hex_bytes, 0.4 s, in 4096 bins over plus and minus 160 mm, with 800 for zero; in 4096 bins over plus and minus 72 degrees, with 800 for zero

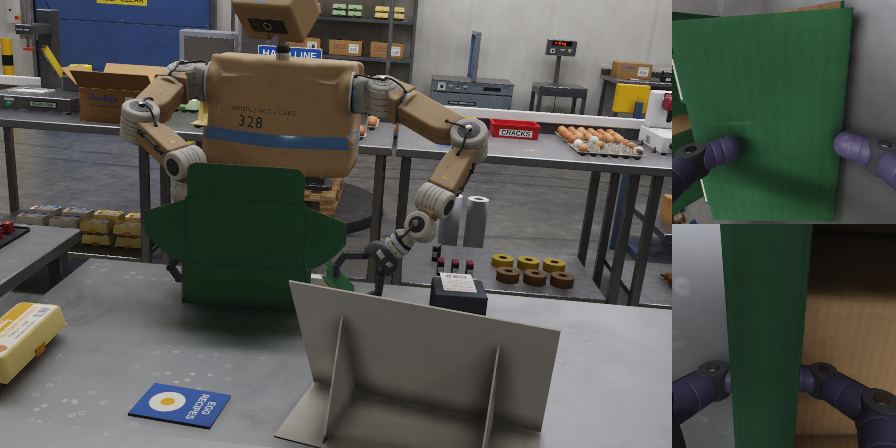R -306 677 1606, 6 100 0, 100 -6 -3, 4, tips 0 -20 130, 0 1 129. L 59 655 1596, -73 69 2, 69 73 -2, 59, tips 0 40 135, 0 -35 136. Base. Camera 693, 2 30 95, 100 -6 0

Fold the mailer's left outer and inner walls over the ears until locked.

800800800800800800FFF80080080080080080080065C7428008008009ED8007DE803800800800800800800
